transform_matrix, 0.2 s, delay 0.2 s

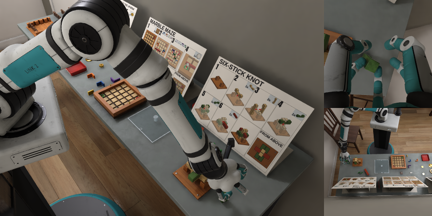R 609 -326 102, 53 -1 -85, -28 -95 -17, 50, tips 0 -33 147, 31 -10 147, 19 27 147, -19 27 147, -32 -11 147. Base. Camera 210 -630 862, 31 66 -69, 91 -42 0
matrix: 0.802 -0.277 0.530 0.609 -0.322 -0.947 -0.007 -0.326 0.503 -0.165 -0.848 0.102; gripper: 0.050; thumb: 0.000 -0.033 0.147; index: 0.031 -0.010 0.147; middle: 0.019 0.027 0.147; ring: -0.019 0.027 0.147; little: -0.032 -0.011 0.147
base: 0.000 0.000 0.000

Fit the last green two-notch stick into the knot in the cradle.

gripper: 0.042; thumb: 0.000 -0.029 0.146; index: 0.027 -0.009 0.146; middle: 0.017 0.023 0.146; ring: -0.017 0.022 0.146; little: -0.028 -0.009 0.146
